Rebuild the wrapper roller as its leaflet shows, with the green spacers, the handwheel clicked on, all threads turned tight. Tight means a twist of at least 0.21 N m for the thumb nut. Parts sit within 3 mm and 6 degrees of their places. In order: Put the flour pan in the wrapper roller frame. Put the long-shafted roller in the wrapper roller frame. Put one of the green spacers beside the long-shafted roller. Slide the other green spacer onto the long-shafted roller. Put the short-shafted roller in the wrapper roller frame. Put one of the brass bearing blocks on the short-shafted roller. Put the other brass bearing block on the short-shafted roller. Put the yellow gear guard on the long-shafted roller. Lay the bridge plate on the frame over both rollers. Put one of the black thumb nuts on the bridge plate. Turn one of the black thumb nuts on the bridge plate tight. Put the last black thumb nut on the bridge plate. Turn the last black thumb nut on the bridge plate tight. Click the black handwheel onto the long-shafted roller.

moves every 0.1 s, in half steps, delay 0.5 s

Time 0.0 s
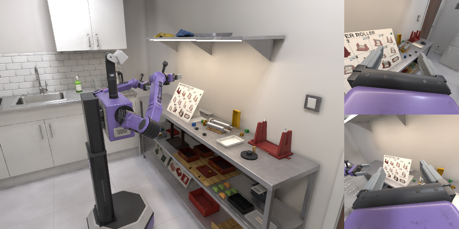C519 R502563618544507589590496456094e472607501 L465602715593507463462507408094e334622730

hold
R499512493495498502500
R502530480488492505500
R504556463478486511500
R505580446467478514500
R505604430458472518500
R504620420451466518500
R501628411446464518500
R502632407443462516500
R503632405440462512500
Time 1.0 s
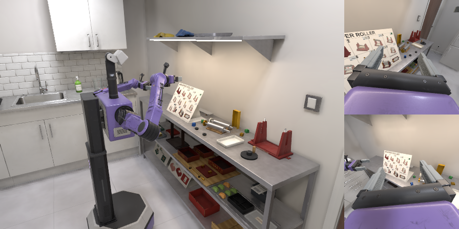C519 R503568615540515590591495460094e471610500 L465602716593507463462506408094e334622730

R504632403440462510500
R505626404441464508500
R505618409444466505500
R505600422451472505500
R505578438461478504500
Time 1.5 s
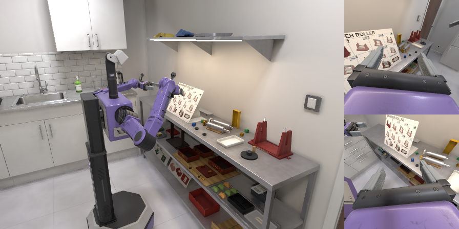C519 R504592599517549586598496482094e466621497 L465602715593507463462507408094e334622730

R503552458473486503500
hold
R501512489
hold
R501502498498500499500
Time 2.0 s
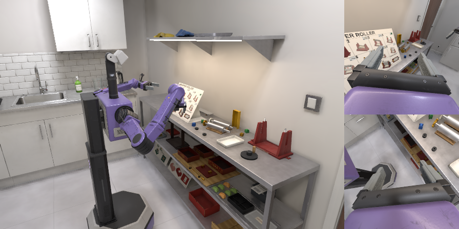C519 R505615581497576565600499506094e463625496 L465602715593507463462507408094e334622730

hold
hold
R500496500 L500496500
R500486500e498484499 L500486500e500486500
R500472500e498468499 L500472500e500472500
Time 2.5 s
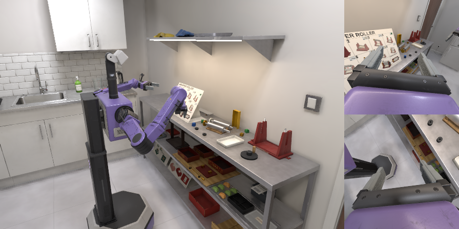C519 R505620577493582557599500511094e463624495 L465602715593507463462507408094e334622730

R500456500e500454500 L500454500e500456500
R500442500e502444501 L498440499e502446501
R500430500e505436503 L500430500e502440501
R500430500e503434502 L500430500e502436501
R500434500e502436501 L500436500e500436500
R500438500e500436500 L500438500e500436500
R500440500e500438500 L500440500e500440500
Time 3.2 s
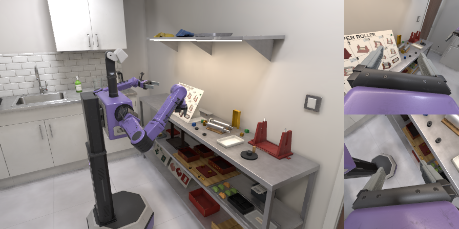C519 R505617577493582557599500511094e463621495 L465598715593507463462507408094e334618730

R500442500e500440500 L500442500e500442500
R500442500e500442500 L500442500e500444500
R500442500e500442500 L500442500e500442500
R500442500e500444500 L500442500e500442500
R500444500e500444500 L500444500e500442500
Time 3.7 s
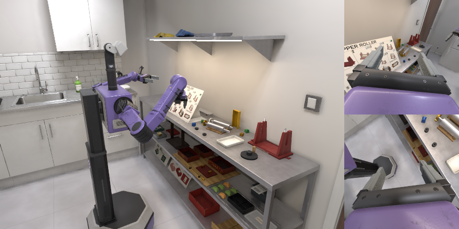C519 R505603577494582557599500511094e463608496 L465585715593507463462507408094e334606730

R500448500e498446499 L500448500e498446499
R500458500e494452499 L500458500e497448498
Re494466499 L500472500e498464499
hold
R500496500
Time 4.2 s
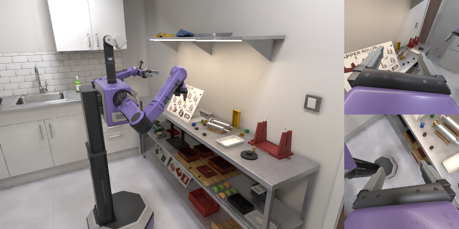C519 R505593577493582557599500511094e463596496 L465574715593507463462507408094e334595730

L500498500
hold
hold
hold
B500500495
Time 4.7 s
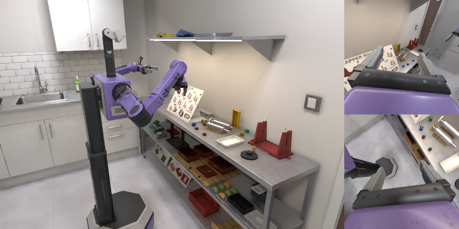C519 R505585577494582557599500511094e462588495 L465566715593507463462507408094e334586730

B500500484
B500500469
R500500496 B500500455
L503498495 B500500443
B500500435
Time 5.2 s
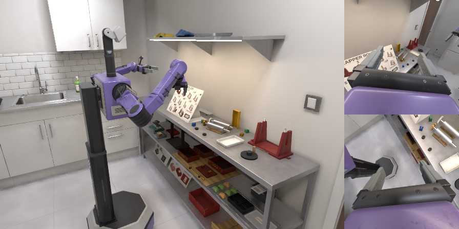C519 R505584577494582557599500511094e462588495 L465566715593507463462507408094e334586730

B500500429
R498498499 B500500427
L500500500 B500500428
B500500433
B500500439
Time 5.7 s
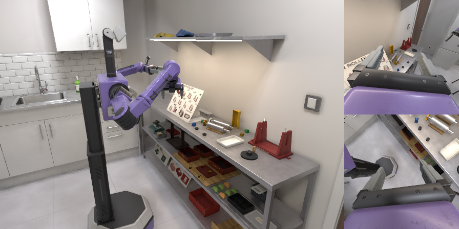C519 R499584560502582558600500496094e447588487 L480566702586507449449507414094e350586736

B500500449
B500500462
R500500502 L500500504 B500500476
R502500504 B501500490
L498500506 B506500498
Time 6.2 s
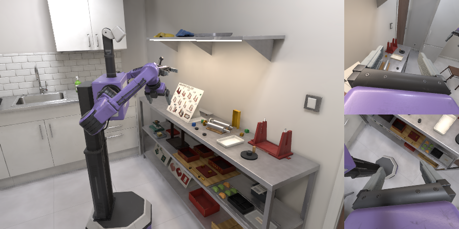C519 R482584532517582555595500470094e413588475 L502565675569507428428507431094e385585741

B517500501
B529500501
B541500500
B550500500
B557500500
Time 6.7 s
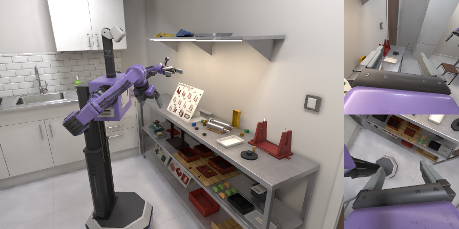C519 R474584523523582553592500460094e396588473 L509565663562507422421507439094e402586741

B562500500
B565500500
B565500500
B562500499
B557500499
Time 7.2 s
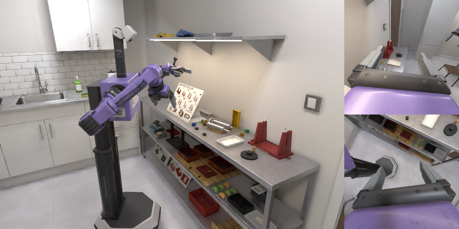C519 R495584522523582553592500460094e414588473 L529565662562507422421507438094e419586740

B550500500
B541500500
B530500500
B518500500
B507500501
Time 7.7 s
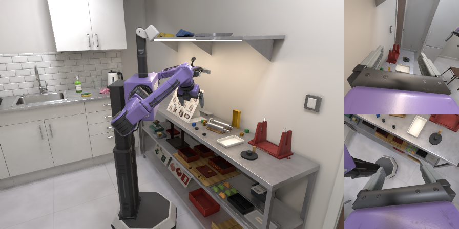C519 R530584521523582553592500460094e448588471 L564566661562507422421506439094e453586739

B500500507
B499500518
B500500531
R506500504 L504502504 B500500542
B500500551
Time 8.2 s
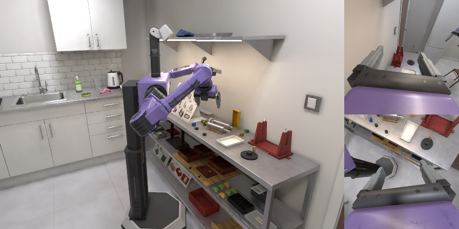C519 R547585520522582553592501460094e468588471 L581566660562507422421506439094e473586738

B500500559
B500500566
L496498501 B499500572
R500500502 L498500502 B500500576
B500500579
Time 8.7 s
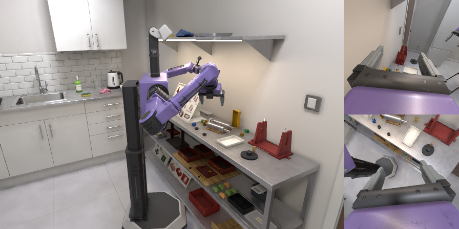C519 R554584530517582555595500470094e479588472 L574566672569507428428507431094e462586739

B500500579
B500500578
B500500574
B500500569
B500500563
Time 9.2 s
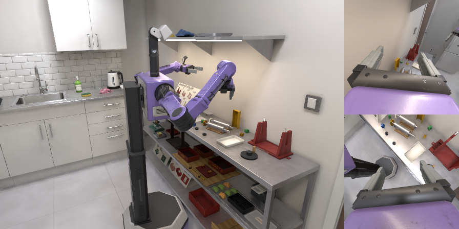C519 R570584557503582558600500496094e512588481 L551565700586507449449507415094e428586735

R501500498 B500500555
B500500546
R500500497 L501500498 B500500536
B500500525
B500500513
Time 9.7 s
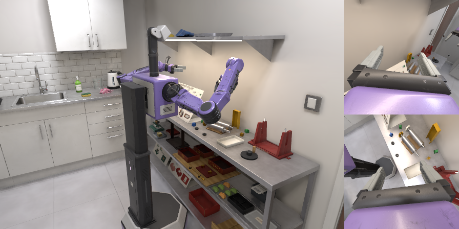C519 R579584590486582556597500523094e545588501 L522566722596507474474507404094e393586720

R501500496 L504498499
hold
hold
L500500500
hold
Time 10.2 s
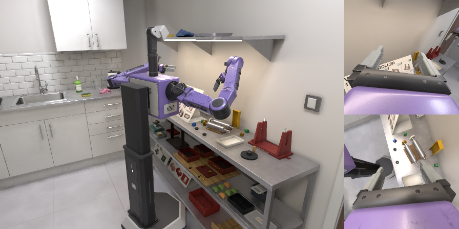C519 R580584607479582553593500537094e560588515 L505566729599507488488507401094e375586708

hold
E491499
E467497
E434495
E406493
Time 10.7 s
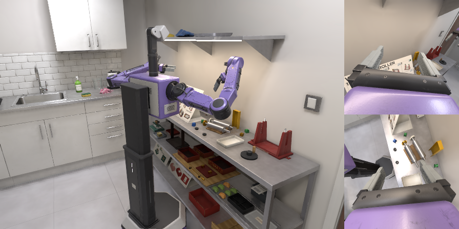C519 R580584606479582553593500537094e561588516 L505565729599507489488507401094e375586708

E393492
E401492
E429494
hold
hold
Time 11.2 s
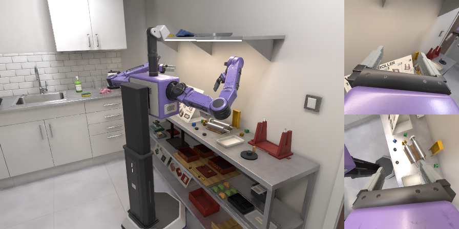C519 R580584606479582554593500537094e561588516 L505565729599507489488507401094e375586708

hold
hold
hold
hold
R500504498500502500500
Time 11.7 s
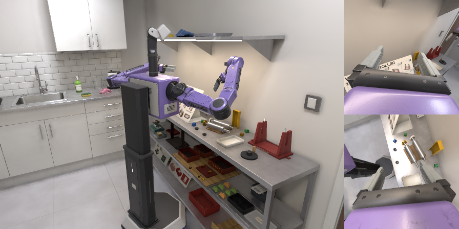C519 R580584606479582554593500537094e561588516 L505565729599507489488507401094e375586708

R507520493498512500500
R515542487496524499500
R527574477492540499500
R537602468488556498479
R544624460486568499500
R547636454484576499460
R548642452484578501462
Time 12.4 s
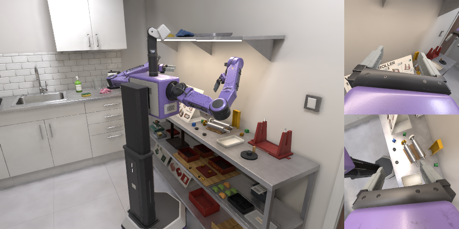C519 R581586606480582554594500534094e560589516 L505566729599507489488507401094e375586708

R548644450482580501484
R548644448483582503500
R547644448483582505500
R545646445484582507500
R545644445486580510500
